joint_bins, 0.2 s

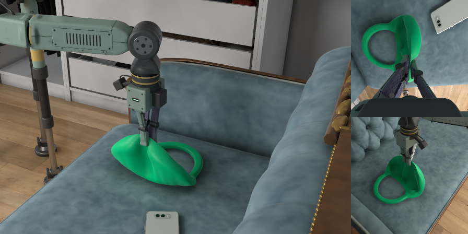R joints 3 93 -93 69 -86 88 -155, 768 332 130, 0 0 -100, 65 -76 0, 3. Torso joints 378. Camera 1656 62 698, -82 32 -48, 35 94 2

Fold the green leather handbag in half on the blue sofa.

124 126 130 128 131 127 133 11 128
